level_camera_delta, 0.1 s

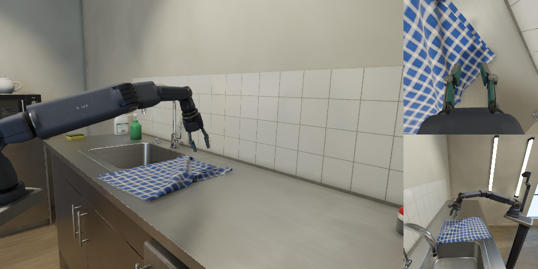R 1 226 1072, 29 91 28, 95 -30 -2, 42. Camera 1247, 0 17 99, 100 -2 0

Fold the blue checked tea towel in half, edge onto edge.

R503504506490463485500
